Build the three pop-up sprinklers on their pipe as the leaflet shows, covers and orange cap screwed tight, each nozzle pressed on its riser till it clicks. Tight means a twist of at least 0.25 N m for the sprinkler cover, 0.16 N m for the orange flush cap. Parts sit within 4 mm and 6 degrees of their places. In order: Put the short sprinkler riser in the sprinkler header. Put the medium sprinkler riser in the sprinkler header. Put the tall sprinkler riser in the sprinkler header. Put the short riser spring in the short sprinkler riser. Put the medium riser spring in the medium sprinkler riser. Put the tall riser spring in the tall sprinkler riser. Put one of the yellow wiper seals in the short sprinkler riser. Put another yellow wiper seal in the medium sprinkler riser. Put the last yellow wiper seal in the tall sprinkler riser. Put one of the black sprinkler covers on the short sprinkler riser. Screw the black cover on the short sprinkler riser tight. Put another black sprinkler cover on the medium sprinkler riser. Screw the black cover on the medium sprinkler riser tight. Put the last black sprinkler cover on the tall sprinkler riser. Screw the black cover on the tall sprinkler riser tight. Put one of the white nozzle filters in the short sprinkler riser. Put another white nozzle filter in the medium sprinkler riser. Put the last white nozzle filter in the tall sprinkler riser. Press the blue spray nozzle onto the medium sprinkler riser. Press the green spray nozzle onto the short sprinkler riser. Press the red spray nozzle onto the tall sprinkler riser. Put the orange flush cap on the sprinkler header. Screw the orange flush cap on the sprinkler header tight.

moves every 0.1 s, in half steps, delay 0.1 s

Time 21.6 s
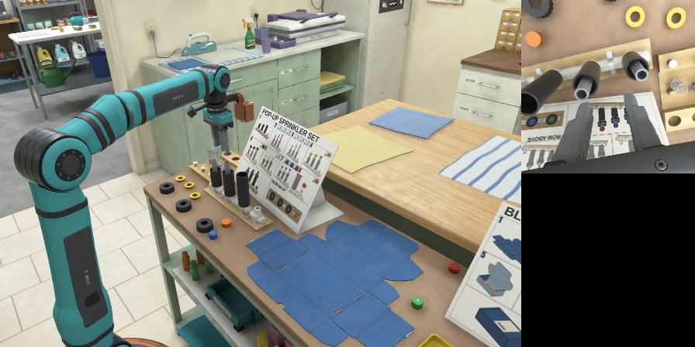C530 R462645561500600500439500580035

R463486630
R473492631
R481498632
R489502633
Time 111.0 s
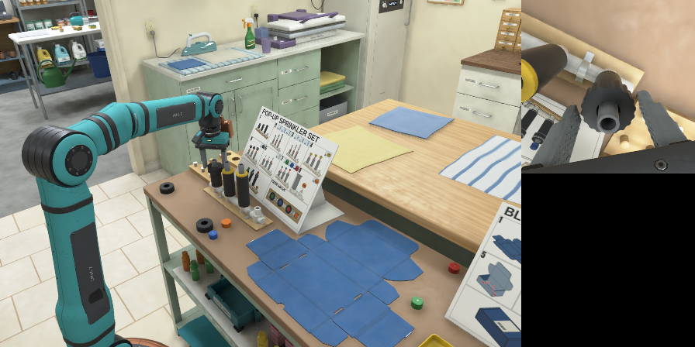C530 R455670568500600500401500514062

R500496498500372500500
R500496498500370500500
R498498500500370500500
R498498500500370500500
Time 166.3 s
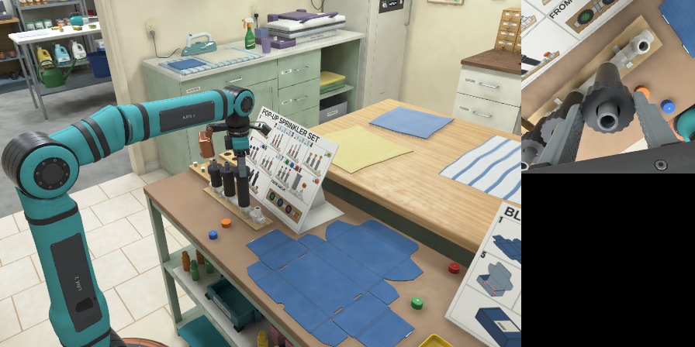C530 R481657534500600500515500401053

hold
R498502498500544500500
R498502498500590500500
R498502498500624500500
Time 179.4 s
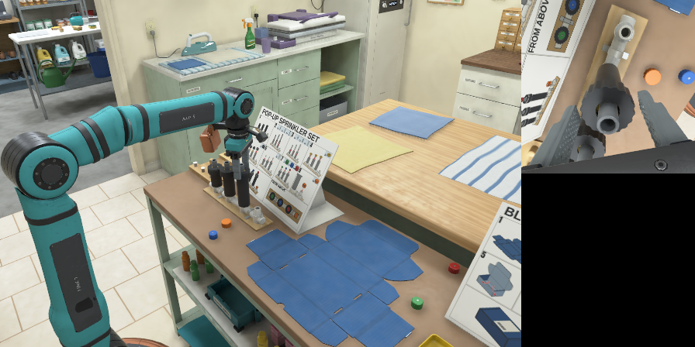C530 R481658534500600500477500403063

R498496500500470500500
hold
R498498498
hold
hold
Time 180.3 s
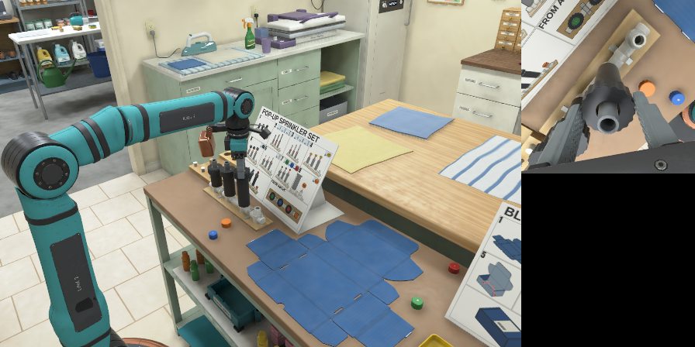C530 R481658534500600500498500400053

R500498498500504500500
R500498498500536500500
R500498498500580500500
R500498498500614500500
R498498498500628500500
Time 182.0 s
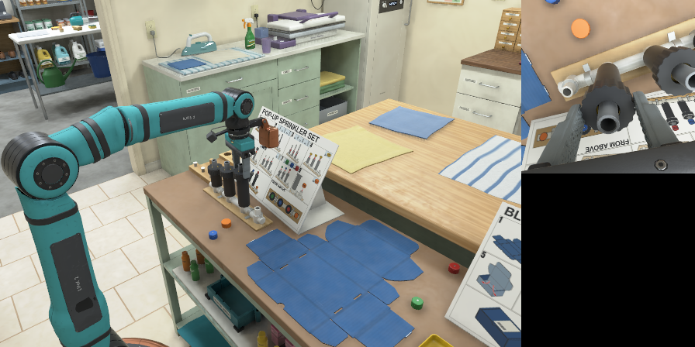C530 R481658534500600500459500591053

R498498498500630500500
R498498498500630500500
R498498498500630500500
R498498498500630500500
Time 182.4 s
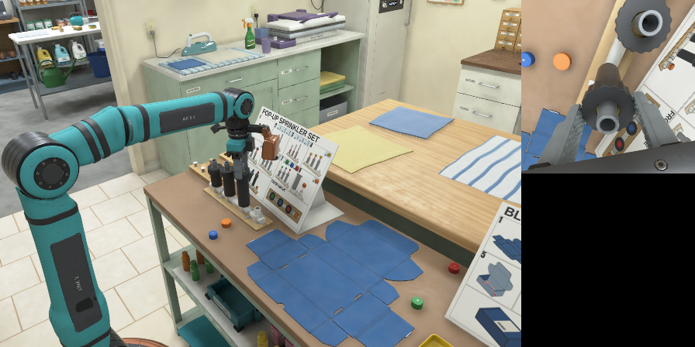C530 R481658534500600500538500593053

R498498498502630500500
R498498498502630500500
R498498498500630500500
R498498500500626500500
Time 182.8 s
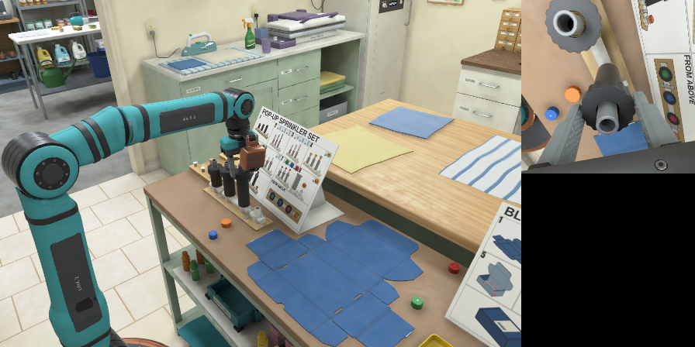C530 R481658534500600500593500537053

R498498500500592500500
R498498500500550500500
hold
hold
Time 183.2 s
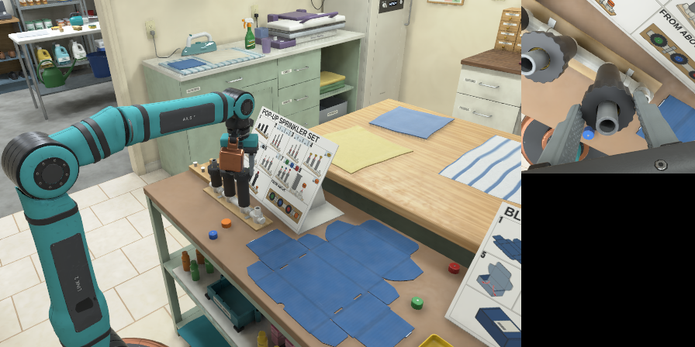C530 R481658534500600500599500487053

hold
R498498498500500500510
R498498498500500500509
hold
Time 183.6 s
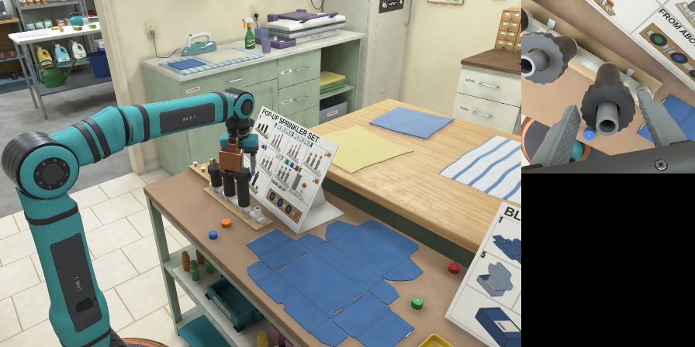C530 R481658534500600500599500486063

hold
R500496500500482498500
R500496500500442498500
R498498500500400500500
R498498498500378500500
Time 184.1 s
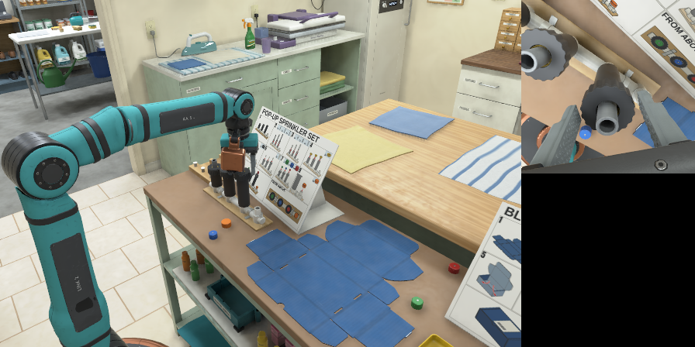C530 R481658534500600500600500498062

R498498498500370500500
R498498498500370500500
R498498498500370500500
R498498498500370500500
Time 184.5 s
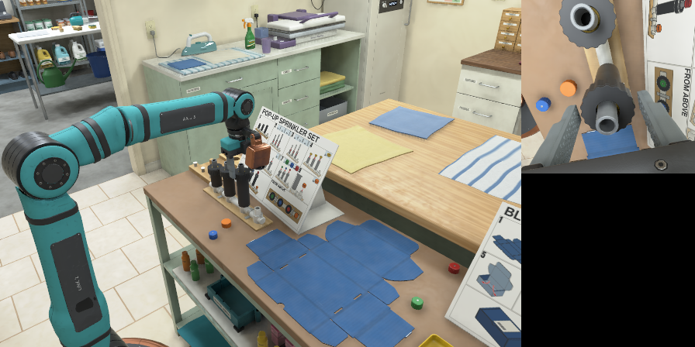C530 R481658534500600500573500569062

R498496498502370500500
R498496498502370500500
R498498498502372500500
R498498498500372498500
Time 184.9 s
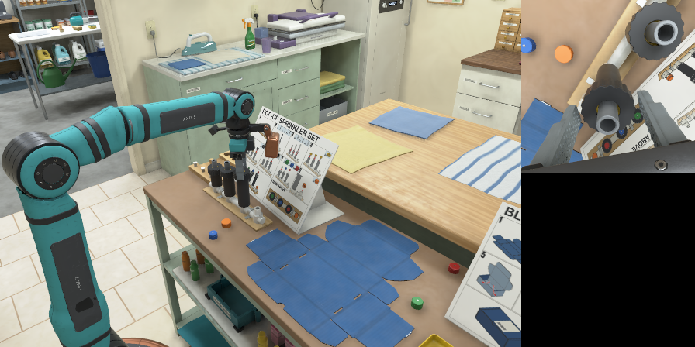C530 R481658534500600500501500600062

R498498498500370498500
R498498500500370500500
R500498500500370500500
R500498500500370500500
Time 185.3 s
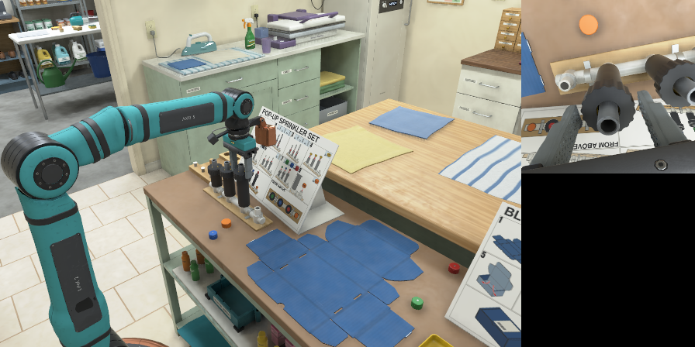C530 R481658534500600500429501570062

R498498498502370500500
R498498498500370500500
R498498498500372500500
R500496498500372500500
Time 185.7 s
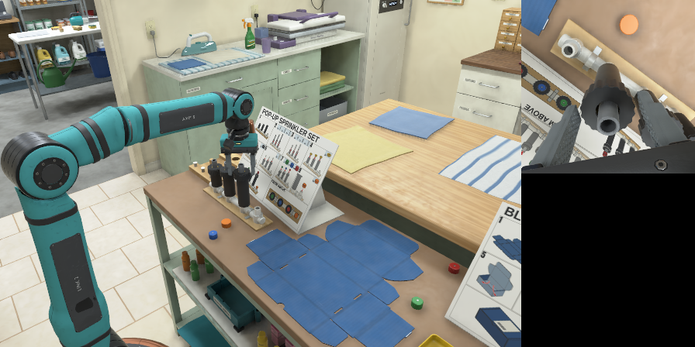C530 R481658534500600500400500497062

R498496498500370502500
R498498498500370500500
R498498500500370500500
R498498500500370500500
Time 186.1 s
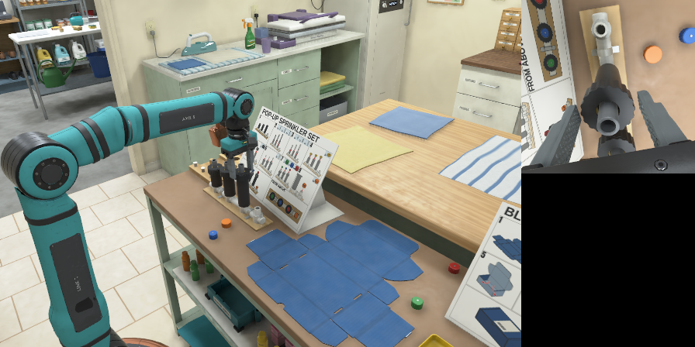C530 R481658534500600500433500426062

R500498498498388500500
R500498498498428500500
hold
hold
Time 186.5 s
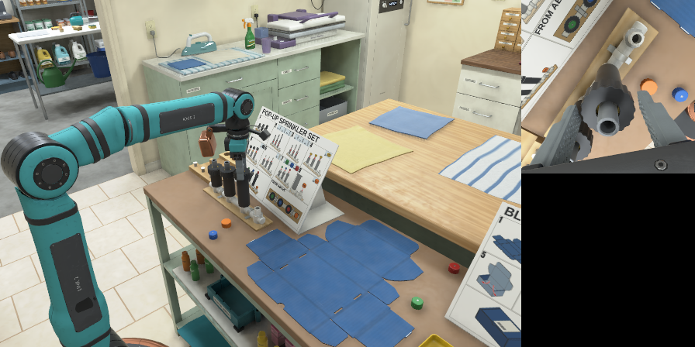C530 R481658534500600500495500400062

hold
R498498498500502500478
hold
R498498498
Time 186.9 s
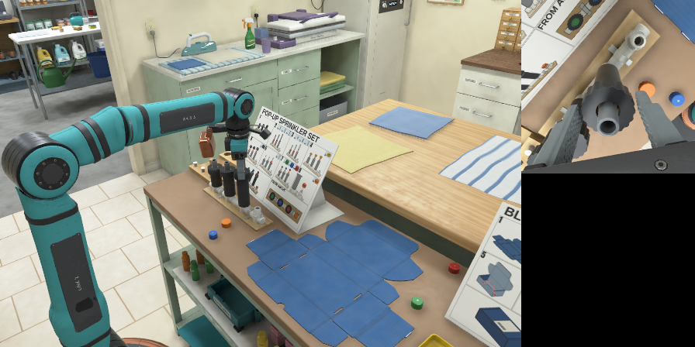C530 R481658534500600500498500400053

hold
R498498498500502500500
R498498498500534500500
R498498498500576500500
R498498498500610500500
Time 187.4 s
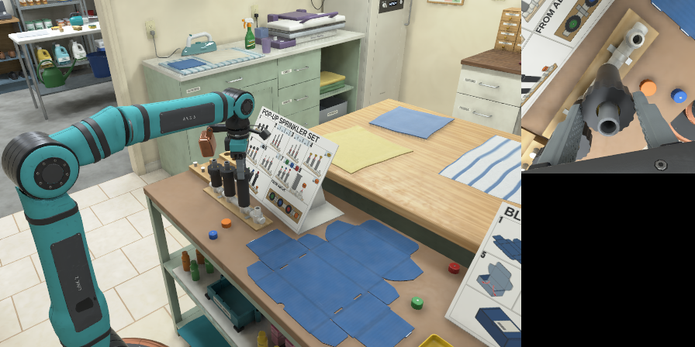C530 R481658534500600500487500401052

R498498498500622500500
R498498498500624500500
R498498498500624500500
R498498500500624500500
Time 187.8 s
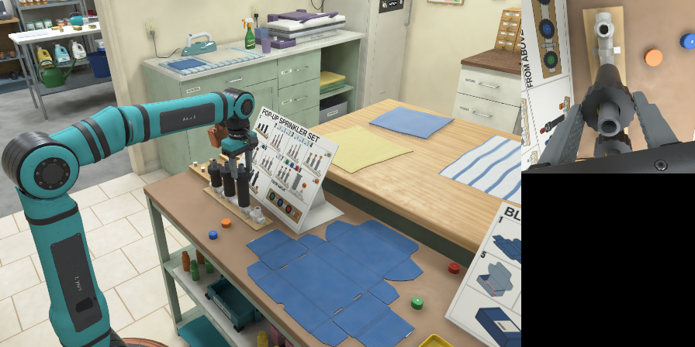C530 R481658534500600500423500436052

R498498500500624500500
R498498500500624500500
R498498500500624500500
R498498500500624500500
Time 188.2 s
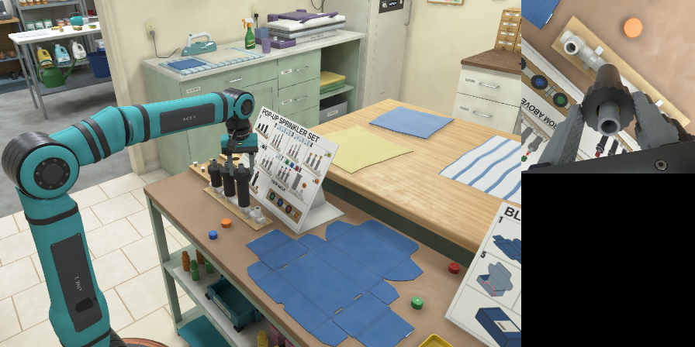C530 R481659534500600500400500507052

R498498500500624500500
R498498500500624498500
R500498500500624498500
R500498500500622498500
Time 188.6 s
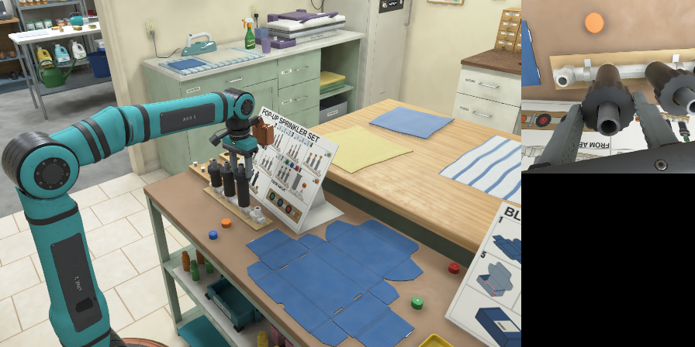C530 R481659534500600500433500574052

R500498498500622498500
R500498498500624498500
R500498498500624498500
R500498498500624500500
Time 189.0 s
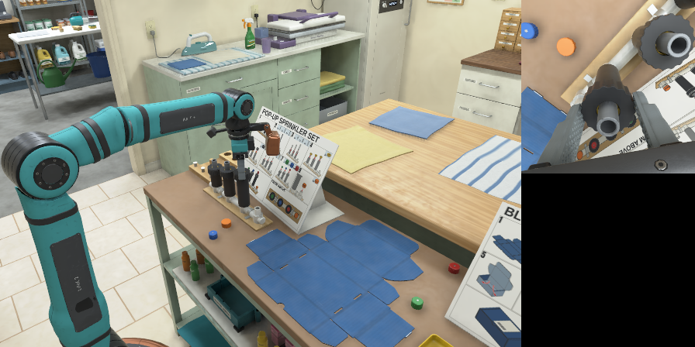C530 R481659534500600500503500600052

R500498498500624500500
R500498498500624500500
R500498498500622500500
R500498498500602500500
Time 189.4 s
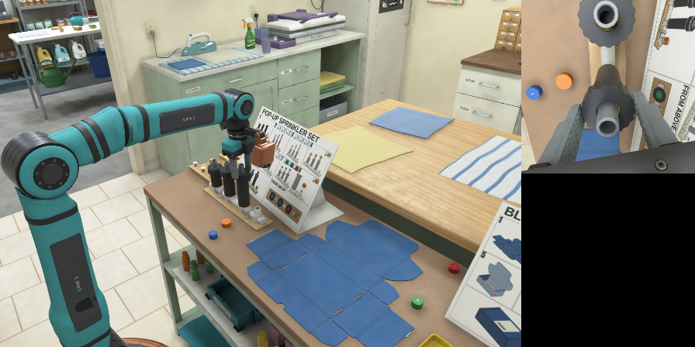C530 R481659534500600500572500570052

R500498498500578500500
R500498498500558500500
R498498498500550500500
R498498498500534500500
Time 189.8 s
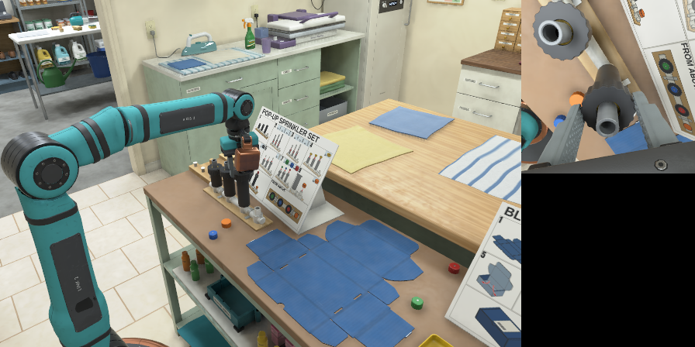C530 R481659534500600500595500531052

R498498498500518500500
hold
hold
R500498498500510500500
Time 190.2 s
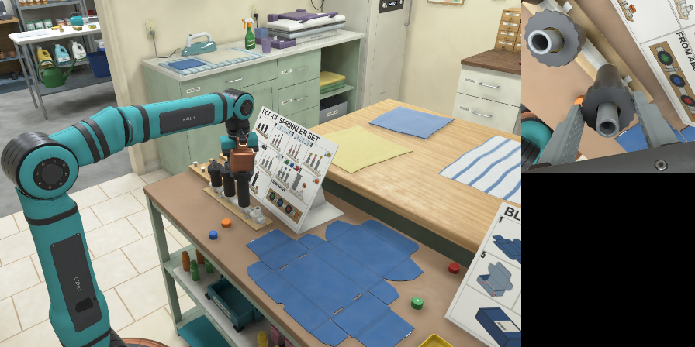C530 R481659534500600500598500518052

R500498498500516500500
hold
hold
hold
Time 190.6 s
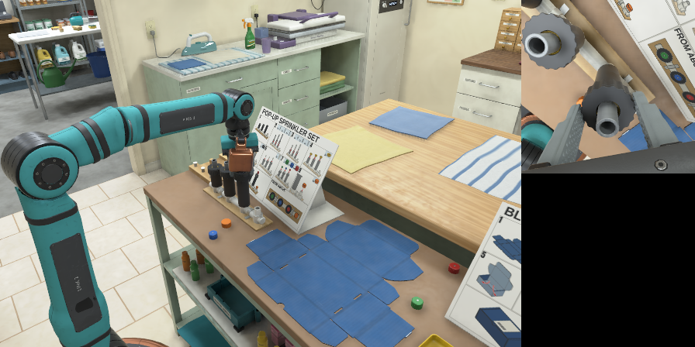C530 R481659534500600500599500513053

R498498498500506500510
hold
hold
hold
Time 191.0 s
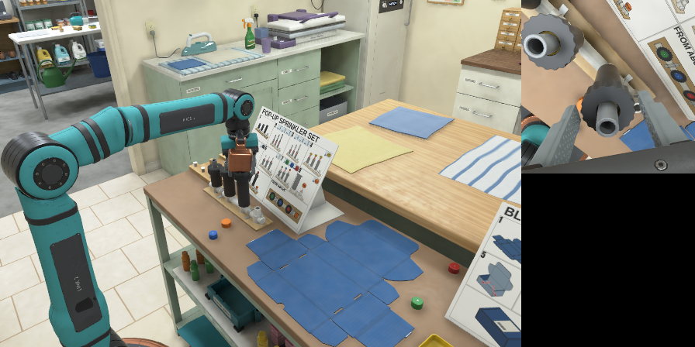C530 R481659534500600500599500511062

R498494498
R498482498
R498464498
R498440500500498500500
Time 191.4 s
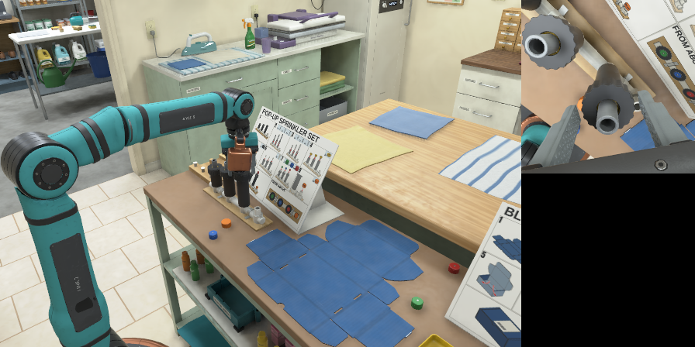C530 R481657534500600500599500510062

R495426506500492500500
R477428534500476500500
R455444566500458500500
R438470594500438500500
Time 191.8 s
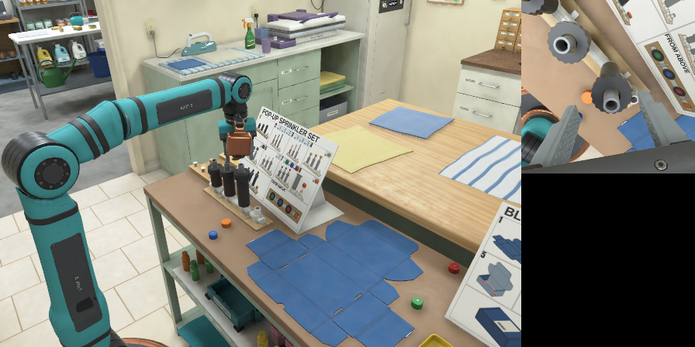C530 R479646537500600500598500519062

R431492604500426500500
R429512606500416500500
R429522606500410500500
R431528604500404500500
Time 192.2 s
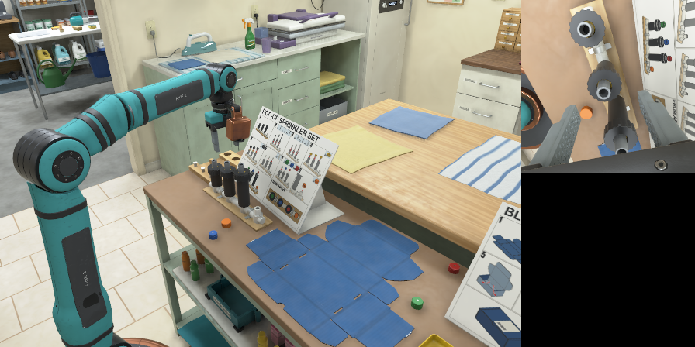C530 R467645555500600499580500560062

R433532604502402500500
R434540600502400502500
R434546600502402502500
R436552598502402502500
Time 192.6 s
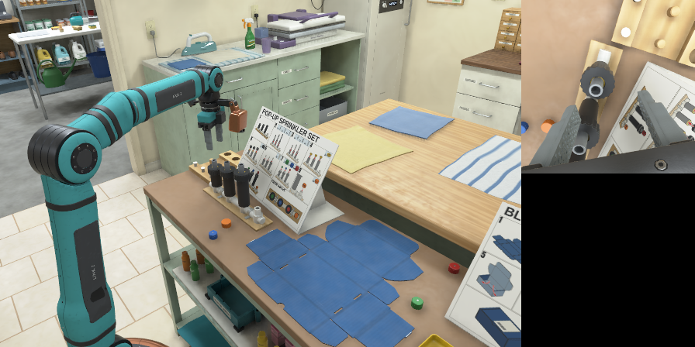C530 R455651574500600499531500595062

R436558596502404500500
R439568591502408500500
R445578583500416500500
R456586568500428500500
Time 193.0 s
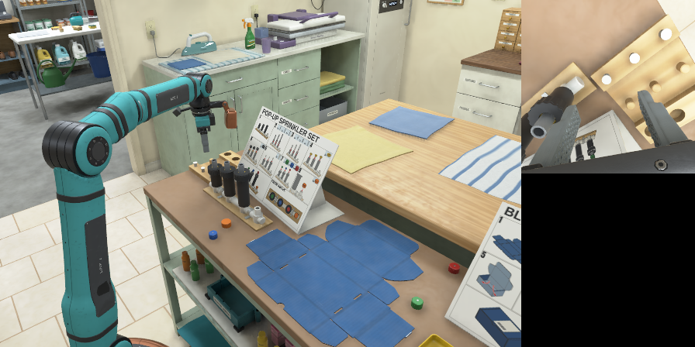C530 R444662591501600500474501596062

R466590551502440502500
R480576530502458502500
R491558513502474502500
R498532502502488500500
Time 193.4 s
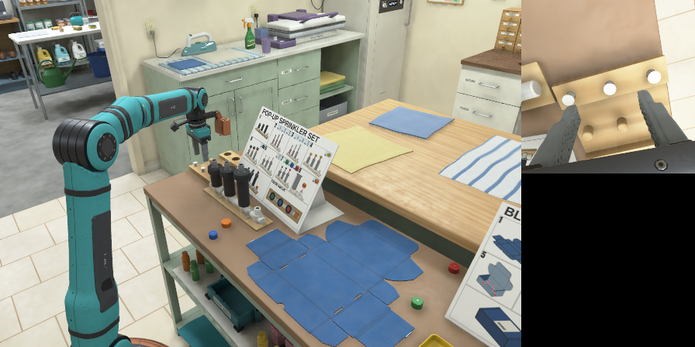C530 R438677600500600499442501582062

hold
hold
hold
hold
hold
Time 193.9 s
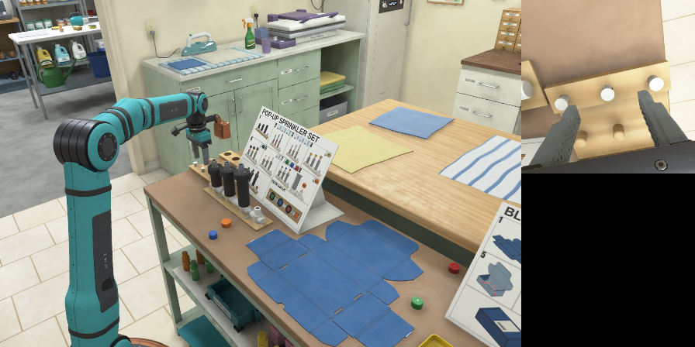C530 R438680600500600500440500580062

hold
R502498498
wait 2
R500508496500500500470
R500520496
R500530498
R500532498
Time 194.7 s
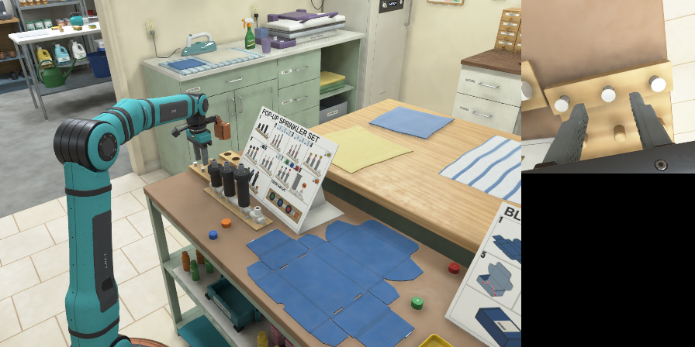C530 R438682600500600500440500580035

R500528498
R500522498
R500512498
hold
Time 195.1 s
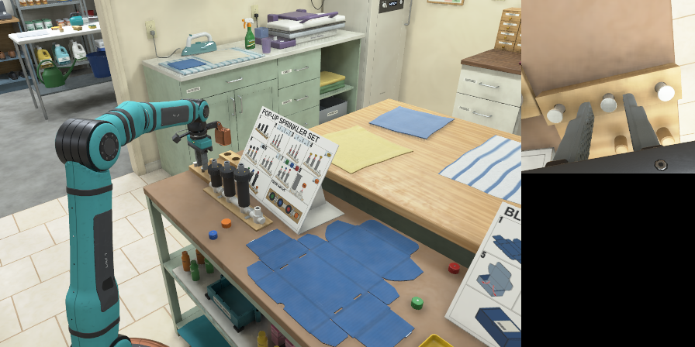C530 R438687600500600500440500580032

hold
hold
R502496498500500500478
hold
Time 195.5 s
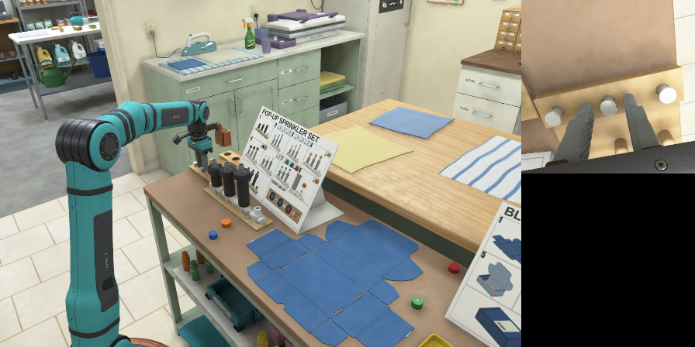C530 R438688600500600500440500580032

hold
R500498498
R500488498
R500474498500500500494
R500450498
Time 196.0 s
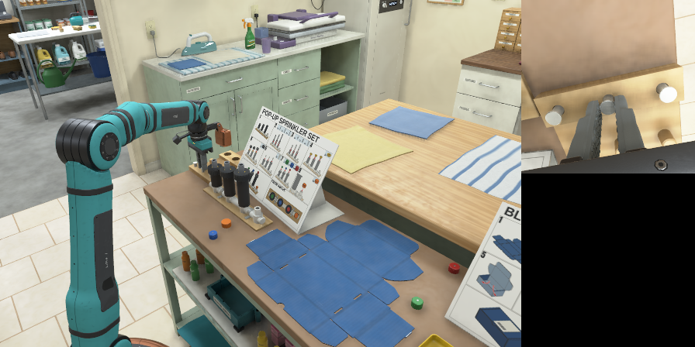C530 R439688600500600500440500580016

R500430496
R503410492
R507394483
R514386471
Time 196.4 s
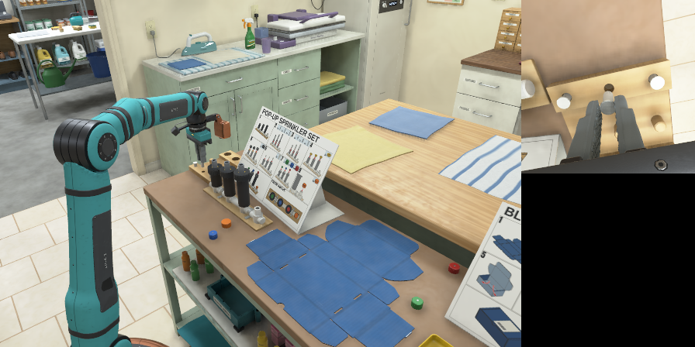C530 R439677600500600500440500580016

R521386458
R527396442
R536410427
R543428412
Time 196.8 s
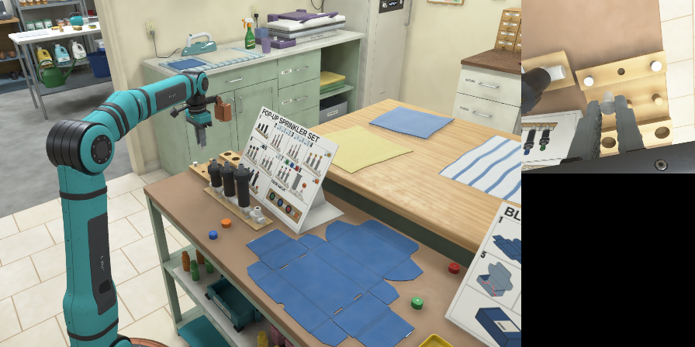C530 R442658594500600500440500580016

R548444404
R550468401
R548496406
R538518425
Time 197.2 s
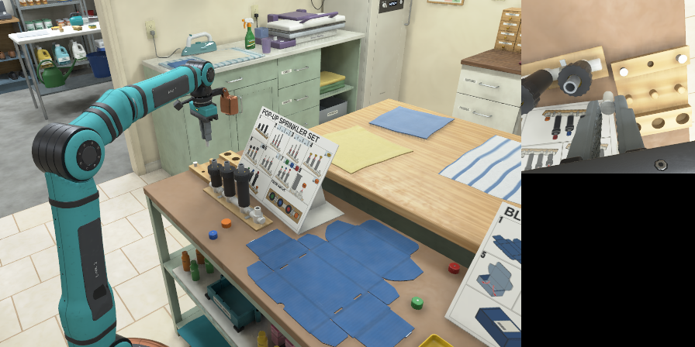C530 R450647578500600500440500580016

R522532454
R508528481
R501518494
hold
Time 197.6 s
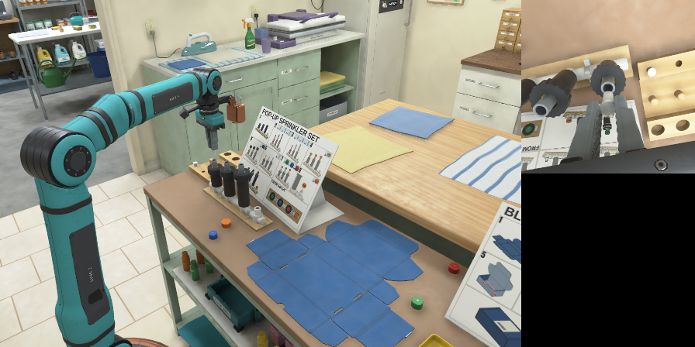C530 R455652568500600500440500580016

R498498498
hold
hold
hold
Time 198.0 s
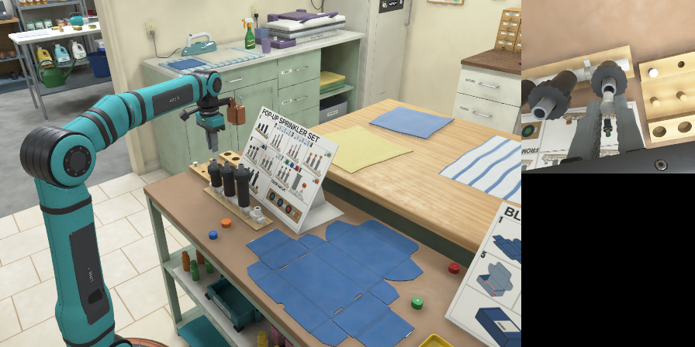C530 R455652568500600500440500580016

hold
R498498498
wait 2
R498506498
R498516498
R498522498
R500520498
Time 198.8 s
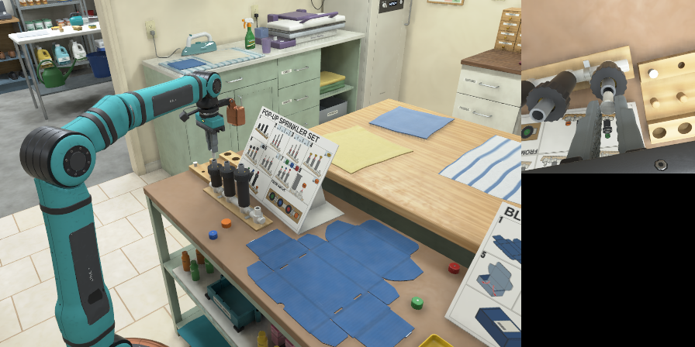C530 R455654568500600500440500580016

R500524498
R500528498
R500530498
R498524498
